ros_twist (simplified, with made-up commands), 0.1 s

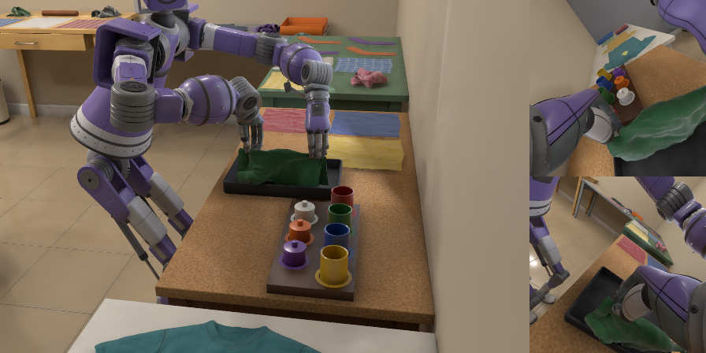R 363 -169 932, 0 0 -100, 1 100 0, 0, tips 16 46 122, 21 57 125, 4 54 124, -13 51 122. L 544 -171 932, 0 0 -100, -17 99 0, 0, tips 12 -51 120, 19 -55 125, 3 -55 125, -12 -49 122. Base. Camera 669 -1558 1541, -17 88 -44, 98 17 -2

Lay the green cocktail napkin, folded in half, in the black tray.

right_twist: {linear: {x: -0.001, y: 0.038, z: -0.040}, angular: {x: 0.00, y: 0.00, z: 0.00}}
right_gripper: {position: 0.000}
right_thumb: {thumb_x: 0.000, thumb_y: 0.000, thumb_z: 0.000}
right_index: {index_x: 0.000, index_y: 0.000, index_z: 0.000}
right_middle: {middle_x: 0.000, middle_y: 0.000, middle_z: 0.000}
right_ring: {ring_x: 0.000, ring_y: 0.000, ring_z: 0.000}
left_twist: {linear: {x: -0.001, y: 0.037, z: -0.043}, angular: {x: 0.00, y: 0.00, z: 0.00}}
left_gripper: {position: 0.000}
left_thumb: {thumb_x: 0.000, thumb_y: 0.000, thumb_z: 0.000}
left_index: {index_x: 0.000, index_y: 0.000, index_z: 0.000}
left_middle: {middle_x: 0.000, middle_y: 0.000, middle_z: 0.000}
left_ring: {ring_x: 0.000, ring_y: 0.000, ring_z: 0.000}
cmd_vel: {linear: {x: 0.000, y: 0.000}, angular: {z: 0.00}}
